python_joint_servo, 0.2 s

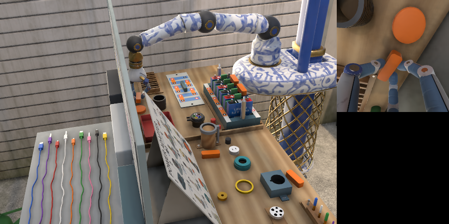R joints -10 70 -1 35 0 72 17, 721 107 32, 8 -1 -100, 99 -13 8, 23, tips 0 -25 147, 13 9 146, -14 9 146. Torso joints 532. Base. Camera 785 1513 838, -12 -83 -54, -98 18 -5
arm.servo_j([-0.172, 1.213, -0.014, 0.604, -0.007, 1.250, 0.299])
arm.gripper.move(0.023)
arm.move_thumb(0.000, -0.025, 0.147)
arm.move_index(0.013, 0.009, 0.146)
arm.move_middle(-0.014, 0.009, 0.146)
torso.move(0.532)
base.move(0.000, 0.000, 0.000)

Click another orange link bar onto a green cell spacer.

arm.servo_j([-0.206, 1.191, 0.006, 0.566, -0.025, 1.322, 0.203])
arm.gripper.move(0.008)
arm.move_thumb(0.000, -0.020, 0.145)
arm.move_index(0.010, 0.006, 0.144)
arm.move_middle(-0.011, 0.006, 0.145)
